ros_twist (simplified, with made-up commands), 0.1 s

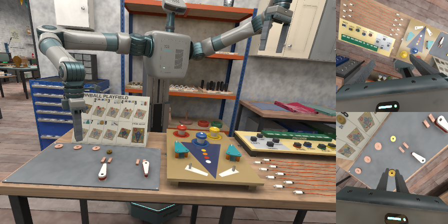R 421 -597 125, 0 -1 -100, 99 12 0, 23. L 631 229 533, 0 0 -100, 0 -100 0, 128. Base. Camera 1130 -598 452, -82 48 -30, 48 87 7

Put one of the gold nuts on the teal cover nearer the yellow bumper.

right_twist: {linear: {x: 0.081, y: 0.227, z: 0.000}, angular: {x: 0.03, y: 0.01, z: 0.70}}
right_gripper: {position: 0.000}
left_twist: {linear: {x: 0.000, y: 0.000, z: 0.000}, angular: {x: 0.00, y: 0.00, z: 0.00}}
left_gripper: {position: 0.128}
cmd_vel: {linear: {x: 0.000, y: 0.000}, angular: {z: 0.00}}
